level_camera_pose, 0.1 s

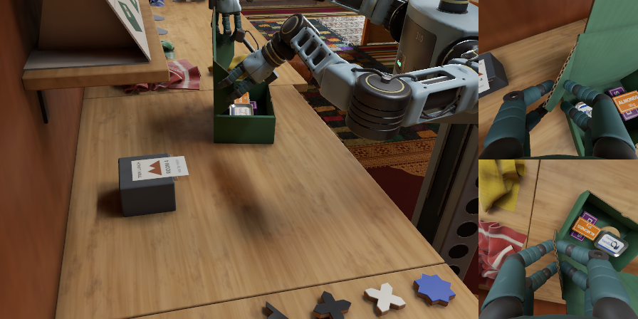R -27 395 1283, 1 100 0, 50 0 -86, 0, tips 19 -11 129, 19 3 126, -19 9 129, -19 -5 127. L -16 430 1005, -70 68 20, 27 0 96, 10, tips 19 14 130, 19 -12 129, -19 -17 131, -19 11 129. Base. Camera 1396, 2 53 85, 100 -3 0
R493599571501600500550500414000t500500500i500500500m500500500r500500500 L496608501430568520527500596010t500500500i500500500m500500500r500500500 B500500500

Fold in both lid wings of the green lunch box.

R495599569501600500528500404000t500504499i500499500m500492497r500504499 L497608504427569503504500600009t500499500m500507498
